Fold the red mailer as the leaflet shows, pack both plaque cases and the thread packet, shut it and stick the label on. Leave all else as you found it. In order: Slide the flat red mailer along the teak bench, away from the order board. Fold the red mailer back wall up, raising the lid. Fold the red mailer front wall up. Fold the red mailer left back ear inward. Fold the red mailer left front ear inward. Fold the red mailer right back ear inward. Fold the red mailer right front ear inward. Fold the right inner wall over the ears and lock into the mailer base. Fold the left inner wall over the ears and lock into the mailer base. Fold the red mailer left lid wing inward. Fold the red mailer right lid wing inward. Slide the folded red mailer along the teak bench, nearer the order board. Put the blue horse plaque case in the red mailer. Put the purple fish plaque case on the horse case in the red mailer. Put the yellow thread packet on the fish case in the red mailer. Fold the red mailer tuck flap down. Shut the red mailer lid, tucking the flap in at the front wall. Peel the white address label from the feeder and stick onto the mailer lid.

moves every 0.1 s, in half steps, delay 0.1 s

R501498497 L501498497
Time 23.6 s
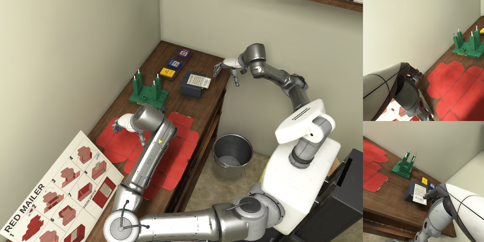C552 R559757520500600500419500559104t509490633i525612635m507613635r489613631e646764517 L456740422500600500581500441104t509510633i525388635m506387635r489387631e462722325

hold
R501494497
R501492497e498494501 L501500497e500500500
R501488497e497490499 Le500498500
R501486497e497488499
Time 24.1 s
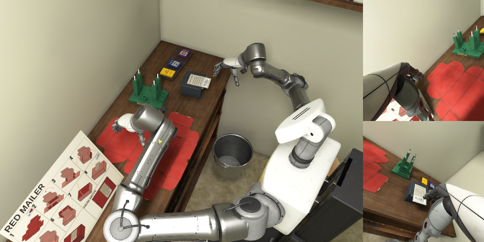C552 R559756520500600500419500559104t509490633i525612635m507613635r489613631e646763517 L456740422500600500581500441104t509510633i525388635m506387635r489387631e462722325

R501484497e498486501 Le500496500
R501480497e498482501 Le500494500
R502476499e498478501 Le499492498
R502474499e497476499 Le499492498
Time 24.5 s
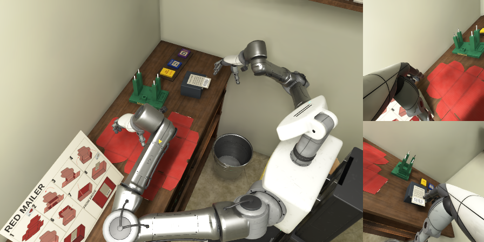C552 R559752520500600500419500559104t509490633i525612635m507613635r489613631e646760517 L456740422500600500581500441104t509510633i525388635m506387635r489387631e462721324

R501472497e496474499 Le499492498
R501468497e496472501 Le501490497
R501466497e498470501 Le501490497
R501464497e498466501 Le501488497
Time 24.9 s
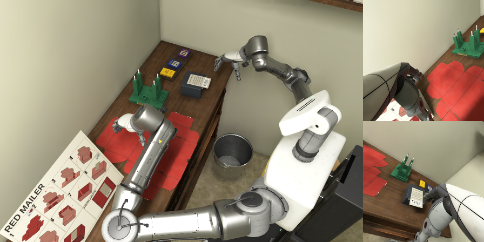C552 R559746520500600500419500559104t509490633i525612635m507613635r489613631e646754517 L456740422500600500581500441104t509510633i525388635m506387635r489387631e462718323

R501462497e497464499 L501500497e501486497
R501462497e497464499 Le501486497
R501458497e498460501 Le503486497
R501458497e496460501 Le503486497
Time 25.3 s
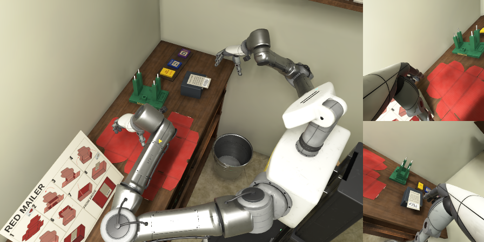C552 R559738520500600500419500559104t509490633i525612635m507613635r489613631e646746517 L456740422500600500581500441104t509510633i525388635m506387635r489387631e462715322

R501456497e496458501 Le503486497
R501454497e496458501 Le503486497
R501452497e496456501 Le503486497
R501452497e496456501 Le503484497
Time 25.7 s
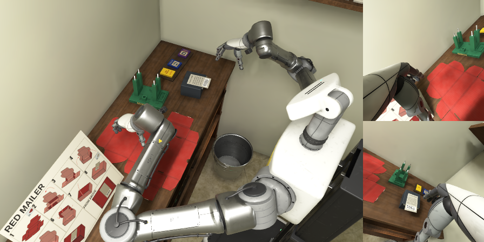C552 R559729520500600500419500559104t509490633i525612635m507613635r489613631e646737517 L456740422500600500581500441104t509510633i525388635m506387635r489387631e463711321

R502452499e496456501 Le504484499
R502452499e494456502 Le504484499
R501454497e494458502 Le506486498
R501458497e496460501 Le506486498
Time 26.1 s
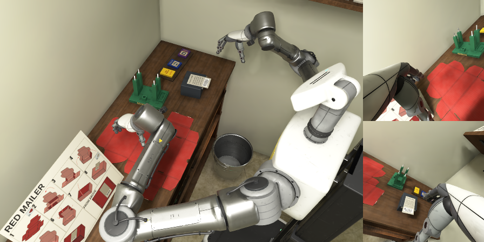C552 R559719520500600500419500559104t509490633i525612635m507613635r489613631e646727517 L456740422500600500581500441104t509510633i525388635m506387635r489387631e464707320

R501460497e498462501 Le506486498
R501458497e496462501 Le506484498
R501460497e496462499 Le506484498
R501458497e497460499 Le506484500
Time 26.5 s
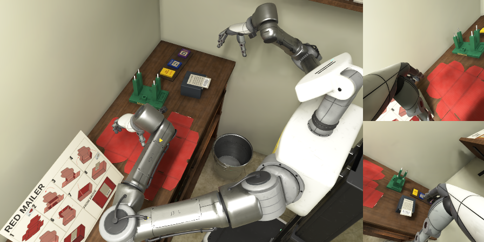C552 R559710520500600500419500559104t509490633i525612635m507613635r489613631e646718517 L456740422500600500581500441104t509510633i525388635m506387635r489387631e465704319

R501456497e498458501 Le506484500
R501458497e498460501 Le506484500
R501458497e496462501 Le506484500
R501458497e496462501 Le506484500
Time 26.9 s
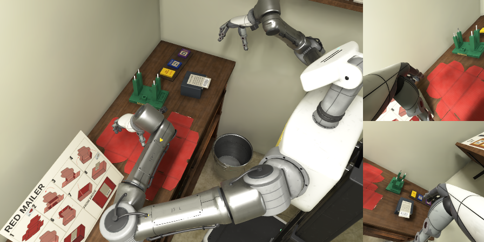C552 R559701520500600500419500559104t509490633i525612635m507613635r489613631e646709517 L456740422500600500581500441104t509510633i525388635m506387635r489387631e466700318

R501460497e498462501 Le506486500
R501462497e497464499 Le509486501
R501464497e499466496 Le509482501
R503468497e501466496 Le509480501
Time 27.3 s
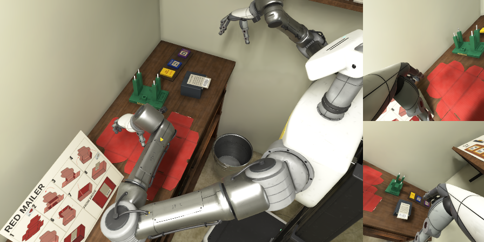C552 R559693520500600500419500559104t509490633i525612635m507613635r489613631e646701517 L456740422500600499581500441104t509510633i525388635m506387635r489387631e468696318

R503470497e499470498 L501498497e507484502
R501472497e498474501 Le505488502
R501474497e496476501 Le505490502
R501476497e496478501 Le505492502
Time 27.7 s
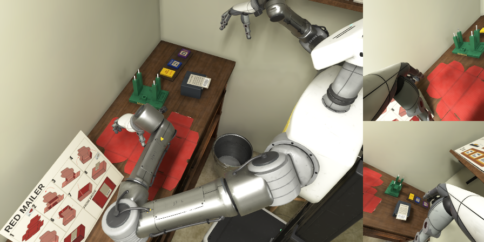C552 R559687520500600500419500559104t509490633i525612635m507613635r489613631e646694517 L456740422500600500581500441104t509510633i525388635m506387635r489387631e469693317

R501480497e496482501 Le503492503
R501482497e496486501 Le503494503
R501486497e498488501 L504496499
R501488497e496492501
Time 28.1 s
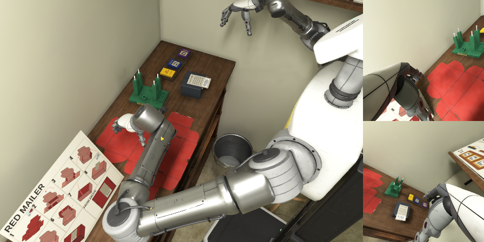C552 R559683520500600500419500559104t509490633i525612635m507613635r489613631e646690517 L456740422500600500581500441104t509510633i525388635m506387635r489387631e470691317

Re498496501
hold
hold
hold
hold
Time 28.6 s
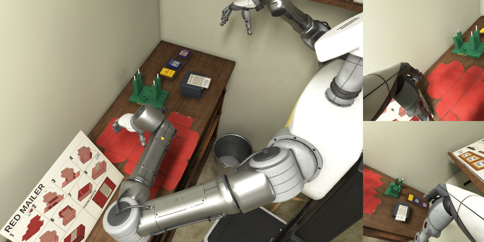C552 R559683520500600500419500559104t509490633i525612635m507613635r489613631e646689517 L457740422500600500581500441104t509510633i525388635m506387635r489387631e471690317

R469532473499496498500t500503501i500497501m500497500r500497500e503478508 L495512493497496499500t500497501i500503501m500503500r500503500
R436568451499492496500t501506501i500494501m500493500r500493500e491476512 L492528490493492498500t501494501i500507501m500507500r500507500
R425584444499492496500t501509500i500491500m500490500r500491500e456510503 L490536491493490498500t501491500i500509500m500510500r500510500
R422584443497492497500t502510500i500490500m500490500r500490500 L488536491493490498500t502490500i500510499m500511500r500510500
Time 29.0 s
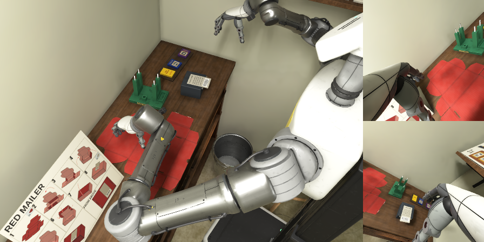C552 R552690515502600499418502557100t509493634i525609636m506610635r489610631e646686518 L456743421501600497582498443100t509507634i525391636m506391635r489390631e471691318

R422584441497490497500t502509500i500491499m500490500r500490500 L490534491493492498500t502491499i500509499m500510500r500510500
R424584440497490497500t502510500i500491500m500489500r500489500 L492532488492492501500t502490500i500510500m500510500r500510500
R425584440497490497500t502510500i500490500m500489500r500489500 L492532490492490501500t502490500i500510500m500511500r500511500
R426584441497490499500t502510500i500489500m500489500r500489500 L493532492493490498500t502489500i500511500m500511500r500511500
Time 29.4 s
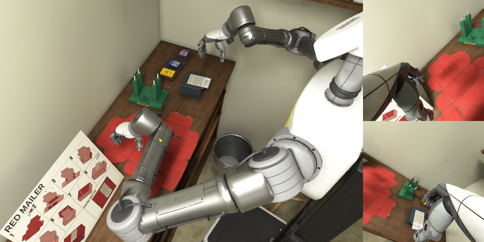C552 R535709504506600497414507551075t511505634i525596635m506596635r489597631e631696516 L453751419502600492586494449074t511494634i525404635m506404635r489403631e472695320

R424584442499492498500t501503500i500496500m500495500r500495500 L490534491493490498500t501496500i500505500m500505500r500505500
R424584442499492496500t501503500i500496500m500496500r500496500 L490534491493492498500t501496500i500504500m500504500r500504500
R422586443497490497500t500503500i500497500m500498500 L493534492493492498500t500499500m500501500
R423586445497490499500t501504500i500497500 L493534492494492500500t500490500i500506500m500503500e502510518
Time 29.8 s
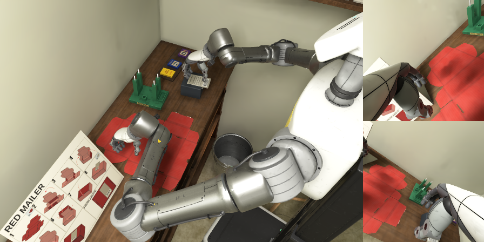C552 R517730490511599496411511544057t513514634i525587636m506586635r489587631e615706509 L451760417505599486590489457055t513485634i525414635m506414635r489413631e473698323

R422586454500492500500t500506500i500496500m500497500e436546446 L492534494494492500500t500499500i500501500m500501500
R421590462500494500500t500501500i500499500m500499500e437542442 L492532494496494499500t500495500i500503500m500502500
R420594473498496501500 L492534496496496499500t500503500i500498500m500499500
R419594486500496500500i500501500m500501500 L493536498496496501500m500499500
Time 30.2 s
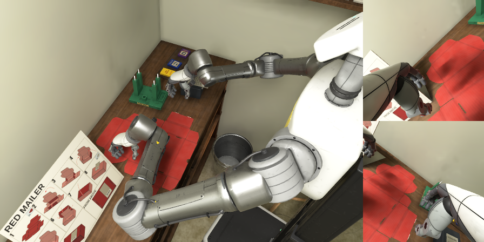C552 R499749481513599495409514539049t513518634i525583636m506584635r489586631e601715498 L448768416507598482592487462048t513481634i525417635m506416635r489414631e474700326

R418594497501498502500i500501500 L492534501m500499500
R419594505 L491534503500498500500
R420594509 L492534503
R425586510 L494530502
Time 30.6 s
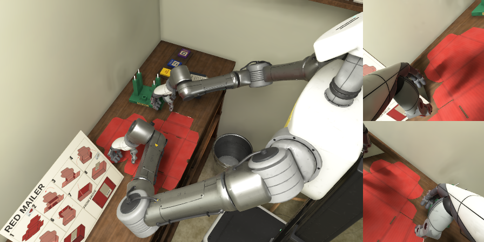C552 R484768481514599494409516538051t513517634i525584636m506584635r489585631e588718488 L446775416507598480592486464052t513483634i525416635m506415635r489414631e476704329

R455550505 L496518501
R487516500
hold
hold
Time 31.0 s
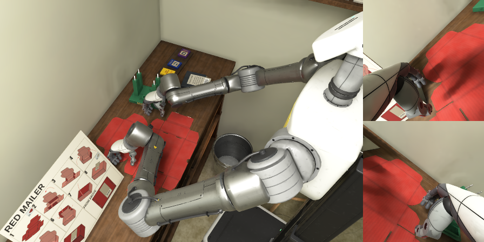C552 R473780482514599494409515538052t513517634i525584636m506585635r489585631e578718480 L445780417507598480592486464052t513483634i525416635m506415635r489414631e477706330

hold
hold
hold
R504498501500502500500 L503498501500502500500 B501498502
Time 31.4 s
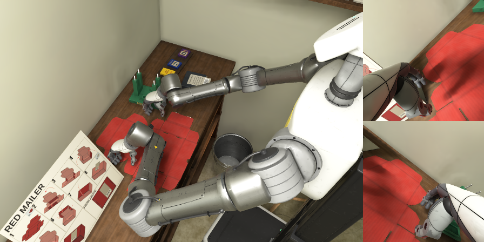C552 R473780482513599495409514538052t513517634i525584636m506585635r489585631e579718480 L445780417507598480592486464052t513483634i525416635m506415635r489414631e477706330

R511496500 L506496504 B502496505
R515498501500502500500 L508496506500504500500 B504494508
R518500504500504500500 L509496507 B505493510
R518498504500506500500 L506498506500504500500 B505491512
